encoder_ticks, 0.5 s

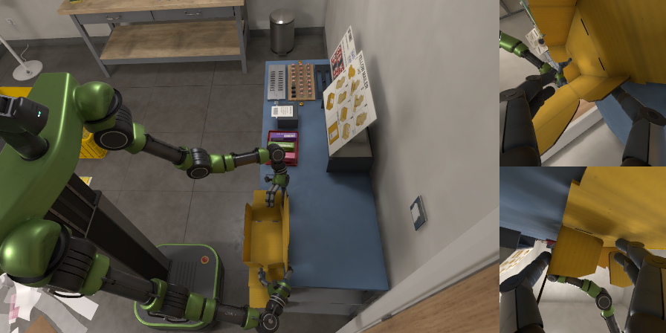R joints 7 22 48 -93 68 -50, 589 -63 842, -17 86 -47, -89 -34 -30, 94, tips 0 -56 146, 12 55 147, -12 55 147. L joints 18 27 56 36 -81 -141, 600 202 871, -16 -91 -39, 55 25 -80, 83, tips 0 51 145, 12 -49 147, -12 -50 146. Torso joints 667. Base. Camera 620 -424 2155, -10 54 -83, 100 4 -9
2128,2300,2597,992,2826,1474,94,0,-56,146,12,55,147,-12,55,147,2251,2359,2685,2455,1126,441,83,0,51,145,12,-49,147,-12,-50,146,667,0,0,2048

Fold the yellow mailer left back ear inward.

2127,2302,2579,1009,2828,1432,94,0,-54,146,12,58,147,-12,56,147,2234,2235,2873,2449,1107,534,83,0,51,146,12,-50,147,-12,-49,146,667,0,0,2048
